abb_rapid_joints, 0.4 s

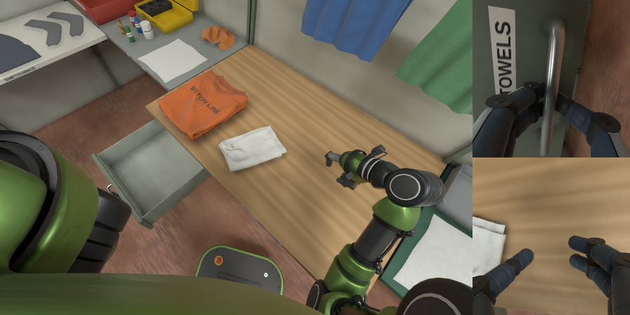R joints 13 -4 144 45 -97 130, 449 -204 981, 35 7 -93, -51 -82 -26, 39, tips 0 -28 145, 12 27 146, -12 28 147. L joints 89 24 42 30 -87 -129, 254 597 681, 82 -51 -25, -22 12 -97, 0, tips 0 3 143, 12 -2 145, -12 -2 145. Torso joints 568. Base. Head 15 60. Camera 96 19 1557, 48 13 -87, 26 -97 0
T_ROB_R: MoveAbsJ [13.0,-4.2,144.1,45.0,-97.3,129.5], vmax, fine, tool0;
T_ROB_R: g_MoveTo 38.9;
T_ROB_R: Set_thumb [0.0,-28.5,145.5];
T_ROB_R: Set_index [11.5,27.3,146.3];
T_ROB_R: Set_middle [-11.5,27.6,146.5];
T_ROB_L: MoveAbsJ [89.3,23.9,41.5,29.6,-86.6,-128.6], vmax, fine, tool0;
T_ROB_L: g_MoveTo 0.0;
T_ROB_L: Set_thumb [0.0,2.9,143.3];
T_ROB_L: Set_index [11.5,-2.1,144.6];
T_ROB_L: Set_middle [-11.5,-1.8,144.7];
Set_torso [568.2];
Set_base [0.0,0.0,0.0];
Set_head [15.0,60.1];

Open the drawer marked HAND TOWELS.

T_ROB_R: MoveAbsJ [12.9,-4.2,144.1,45.0,-97.3,129.6], vmax, fine, tool0;
T_ROB_R: g_MoveTo 39.0;
T_ROB_R: Set_thumb [0.0,-28.8,145.5];
T_ROB_R: Set_index [11.5,27.5,146.2];
T_ROB_R: Set_middle [-11.5,27.5,146.4];
T_ROB_L: MoveAbsJ [89.4,23.9,41.5,29.5,-86.6,-128.6], vmax, fine, tool0;
T_ROB_L: g_MoveTo 10.2;
T_ROB_L: Set_thumb [0.0,14.1,145.4];
T_ROB_L: Set_index [11.5,-13.3,146.7];
T_ROB_L: Set_middle [-11.5,-13.2,146.6];
Set_base [0.0,-0.1,0.0];
Set_head [14.9,60.1];
